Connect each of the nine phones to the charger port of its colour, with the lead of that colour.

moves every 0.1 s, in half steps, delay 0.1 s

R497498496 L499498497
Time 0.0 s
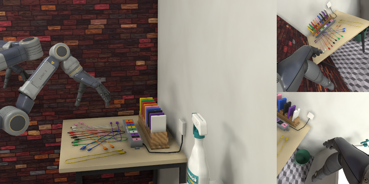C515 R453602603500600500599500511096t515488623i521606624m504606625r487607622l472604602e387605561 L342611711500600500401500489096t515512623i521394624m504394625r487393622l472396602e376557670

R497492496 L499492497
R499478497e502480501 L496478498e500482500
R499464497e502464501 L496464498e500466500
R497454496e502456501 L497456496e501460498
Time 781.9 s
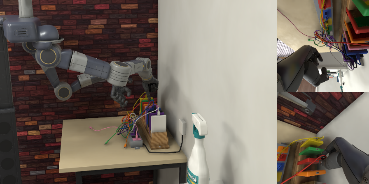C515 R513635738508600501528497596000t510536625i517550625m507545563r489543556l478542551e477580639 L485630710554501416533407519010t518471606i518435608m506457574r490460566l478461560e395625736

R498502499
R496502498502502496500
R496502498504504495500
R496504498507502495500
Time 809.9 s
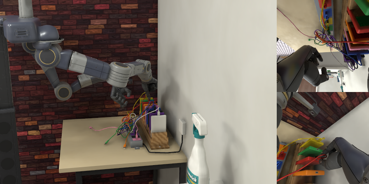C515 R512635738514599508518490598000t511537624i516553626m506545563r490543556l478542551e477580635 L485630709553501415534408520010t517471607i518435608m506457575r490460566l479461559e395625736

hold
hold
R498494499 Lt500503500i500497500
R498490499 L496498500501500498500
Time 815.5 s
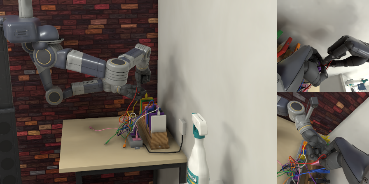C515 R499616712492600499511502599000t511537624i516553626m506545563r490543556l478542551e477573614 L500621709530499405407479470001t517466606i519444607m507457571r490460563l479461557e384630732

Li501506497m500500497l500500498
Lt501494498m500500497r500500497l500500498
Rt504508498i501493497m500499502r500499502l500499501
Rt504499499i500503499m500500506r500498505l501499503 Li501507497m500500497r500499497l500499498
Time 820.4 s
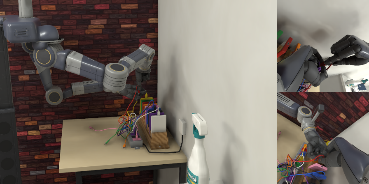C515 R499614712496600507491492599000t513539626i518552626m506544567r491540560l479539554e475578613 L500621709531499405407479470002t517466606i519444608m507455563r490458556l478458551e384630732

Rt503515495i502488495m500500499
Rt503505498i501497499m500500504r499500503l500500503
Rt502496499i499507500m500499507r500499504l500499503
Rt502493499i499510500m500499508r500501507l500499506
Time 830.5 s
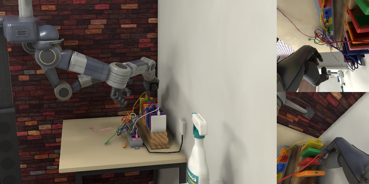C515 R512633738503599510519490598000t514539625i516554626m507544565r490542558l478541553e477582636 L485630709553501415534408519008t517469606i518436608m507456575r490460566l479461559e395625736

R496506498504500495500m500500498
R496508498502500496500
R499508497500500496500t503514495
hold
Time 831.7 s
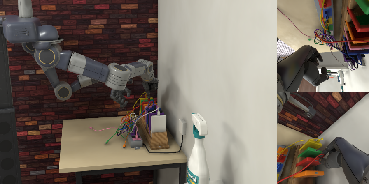C515 R513633738509599512519486597000t513540625i517554626m507545563r490543556l478542551e476583634 L485630709553501415533408519008t517469606i518436608m507456575r490460566l479461559e395625736

R499514497
Re499500502
R496512498498500499500
R497512496
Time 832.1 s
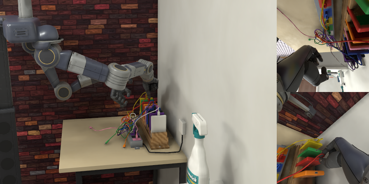C515 R513633737509599513519486597000t513540625i518554626m507545563r490543556l478542551e476583634 L485630709553501415533408519008t517469606i518436608m507456575r490460566l479461559e395625736

hold
hold
R496512498498502495500
R496512498497504488500
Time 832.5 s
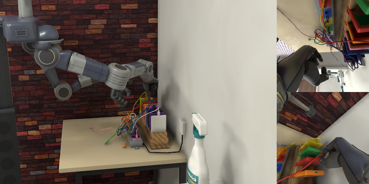C515 R513633737510599512519486597000t513540625i518554626m507545563r490543556l478542551e476583633 L485630709553501415533408519008t517469606i518436608m507456575r490460566l479461559e395625736

R494514499495504487500
R494514499495504487500
R495514497497506488500
R496514498498506490500
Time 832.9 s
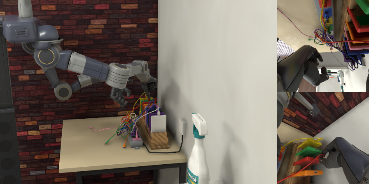C515 R512633737521597510520485597000t513540624i518554626m507545563r490543556l478542551e477581632 L485630709553501415533408519008t517469606i518436608m507456575r490460566l479461559e395625736

R499514497498504495500
R499514497e501498503
R497514496498500499500
hold
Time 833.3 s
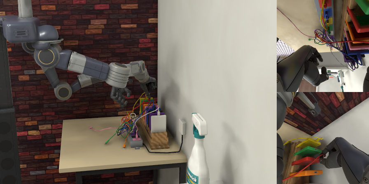C515 R513633737524596510522484596000t512540624i518554626m507545563r490543556l478542551e477580632 L485630709553501415533408519008t517469606i518436608m507456575r490460566l479461559e395625736

hold
Rt504515495i501484494
R499514497497502501500
R499516497i502483494
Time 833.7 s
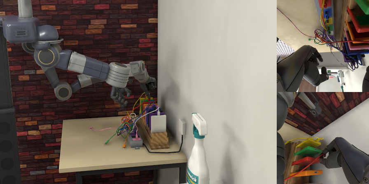C515 R512633737525596510522484596000t512541624i516554626m507545563r490543556l478542551e477580632 L485630709553501415533408519008t517469606i518436608m507456575r490460566l479461559e395625736

R500516496497504501500t505515495
hold
hold
R499516497497502501500
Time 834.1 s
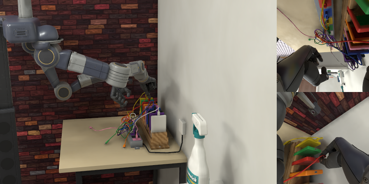C515 R512634737525596509524485596000t511541624i516554626m507545563r490543556l478542551e477580632 L485630709553501415533408519008t517469606i518436608m507456575r490460566l479461559e395625736

Rt505511497i502488496m500500501
R497516496t505509498i502489497m500500502r500500501l501499501
Rm500499503r500499502l501499502
Rt505511497i502488496
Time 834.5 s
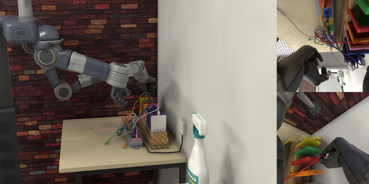C515 R513634737525596509525485596000t511540625i516554626m507545564r490543557l478541552e477580632 L485630709553501415533408519008t517469606i518436608m507456575r490460566l479461559e395625736

Rt505513496i502487496
R496516498498500504500t505515495i502487495
R495516497t505516495i502486495m500501499r499501499
R495514497498500504500t506517495i503484494l500501499
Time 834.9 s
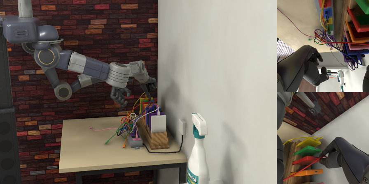C515 R513634737524597509525485596000t510540625i517554626m507544566r490542558l479541553e477580632 L485630709553501415533408519008t517469606i518436608m507456575r490460566l479461559e395625736

R494514499500500504500
Rm500500498r500501498l500501498
hold
hold
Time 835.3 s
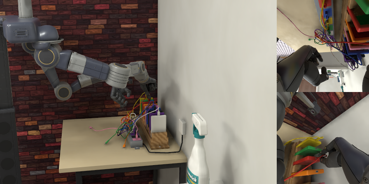C515 R512634737523597509525485595000t510542624i521554627m507545564r490543557l478542551e477581632 L485630709553501415534408519008t517469606i518436608m507456575r490460566l479461559e395625736

R496510500498506504500
R497508501497512505500
R499506502498516508500t506512496i497485494
R500504500500516509500
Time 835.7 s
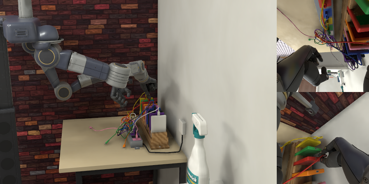C515 R512634737521598508532486594000t510543624i521554627m507545563r490543556l478542551e477581632 L485630709553501415534408519008t517469606i518436608m507456575r490460566l479461559e395625736

R498502499500512509500t507511496
R498500499498508508500i502486495
R498500499499504506500
hold
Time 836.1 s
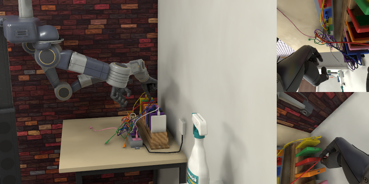C515 R513634737515599506540488591000t507541624i517553626m507545563r490543556l478542551e477581634 L485630709553501415534408519008t517469606i518436608m507456575r490460566l479461559e395625736

hold
Rt509512497i501487495
Ri501488496
R497500501t509510497i501489496
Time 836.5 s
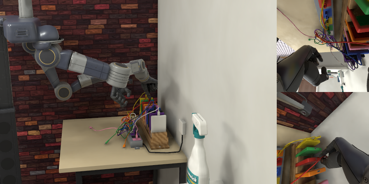C515 R513634737514599506540489591000t507541624i516552626m507545563r490543556l478542551e477581634 L485630709553501415534408519008t517469606i518436608m507456575r490460566l479461559e395625736

R497502501500496500500t509510498i502490497
R497502501500490500500i502491497
R497500501500486500500t509510498m500500501r500499501l500500501
R496502500500484500500t509509498i501491497e500498500
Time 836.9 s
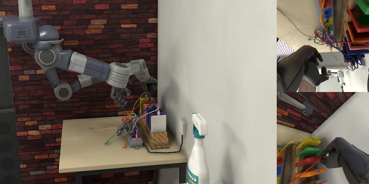C515 R513634737514599507536489593000t507540624i517553626m507545563r490543556l478542551e477581634 L485630709553501415534408519008t517469606i518436608m507456575r490460566l479461559e395625736

R496502500500484500500t508509498m500500502l501499501
R497502501500486500500i500491497r500500501l501499501
R497502501500488500500
Rm500500501r500500501
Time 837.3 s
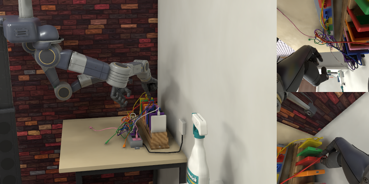C515 R512634737514599508525489596000t508540624i516553626m507544565r490542557l478541552e477581634 L485630709553501415534408519008t517469606i518436608m507456575r490460566l479461559e395625736

Rt508509498l500500501
hold
hold
R496500500
hold
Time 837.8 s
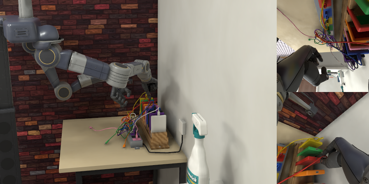C515 R512634737513599508524489596000t508540624i516554626m507544566r490542558l478541553e477581634 L485630709553501415534408519008t517469606i518436608m507456575r490460566l479461559e395625736

R498498499
R498496499
hold
hold
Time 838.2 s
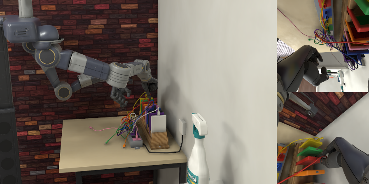C515 R512634737513599508524489597000t508540624i516554626m507544566r490542558l478541553e477581634 L485630709553501415534408519008t517469606i518436608m507456575r490460566l479461559e395625736

hold
R496500498
hold
R497500496
hold
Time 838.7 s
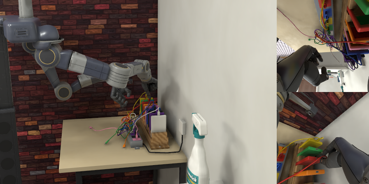C515 R512634737513599508524489596000t508540625i516554626m507544566r490542558l478541553e477581633 L485630709553501415534408519008t517469606i518436608m507456575r490460566l479461559e395625736

hold
R498500499
hold
hold
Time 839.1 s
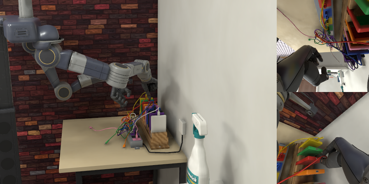C515 R512634737513599508524489596000t508540625i516554626m507544566r490542558l478541553e477581633 L485630709553501415534408519008t517469606i518436608m507456575r490460566l479461559e395625736

Rt507509498i501491497r500500501
Rt507505498i501495498m500499502r500500502l501500501
Rt507498499i500502499m500499505l501499504
Rt506494500i499507499m500500506r500497504l500500504
Rt506494500i499507499m500500506r500498504
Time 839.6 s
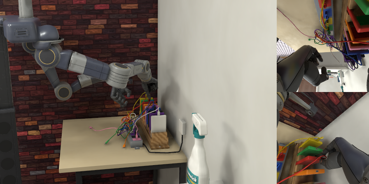C515 R512634737513599508524489596000t511537624i516555626m507543569r490542560l479540555e477581633 L485630709553501415534408519008t517469606i518436608m507456575r490460566l479461559e395625736

Rt504495500i499507500m500499503r500499504l500500502
Rt501498500i499503500m500500502r500501503
Ri500501500r500500502
Rl500499501
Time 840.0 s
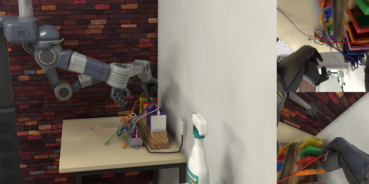C515 R512634737513599508524489596005t516532624i515561625m507543573r490540565l478540558e477581633 L485630709553501415534408519008t517469606i518436608m507456575r490460566l479461559e395625736

hold
hold
Rl501500501
hold
hold
